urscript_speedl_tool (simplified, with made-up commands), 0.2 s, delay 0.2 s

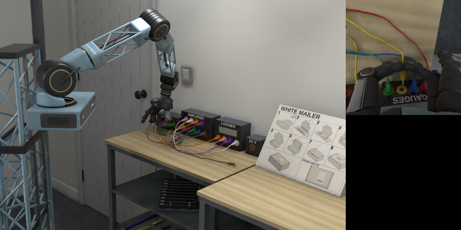R -73 711 2399, -21 98 -2, -69 -14 71, 0, tips 0 -12 159, 30 95 177, 0 8 161, -30 95 177. Base. Camera 757, 0 26 97, 100 -1 0

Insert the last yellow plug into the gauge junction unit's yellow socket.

speedl(in_tool([-0.025, 0.005, 0.001, -0.02, 0.07, 0.16]), a=5)
rq_move(255)
set_thumb([0.000, 0.000, 0.000])
set_index([0.000, 0.000, 0.000])
set_middle([0.000, 0.000, 0.000])
set_ring([0.000, 0.000, 0.000])
set_base([0.000, 0.000, 0.00])
